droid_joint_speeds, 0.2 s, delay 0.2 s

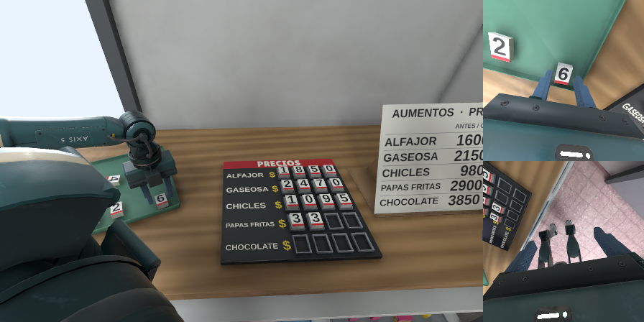R joints 112 38 -91 109 -69 96 -108, 396 -129 273, 0 0 -100, 0 -100 0, 110. L joints 93 105 -112 116 -100 73 81, 274 489 37, 1 0 -100, 93 -37 1, 42. Torso joints 420. Base. Head 40 40. Camera 94 55 507, 59 49 -64, 64 -77 0

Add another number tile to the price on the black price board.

[0.00, 0.00, 0.00, 0.00, 0.00, 0.00, 0.00, 0.00, -0.03, -0.02, -0.03, -0.02, -0.01, -0.06, 0.00, 0.62, 0.000, 0.000, 0.000, 0.00, 0.00, 0.00]
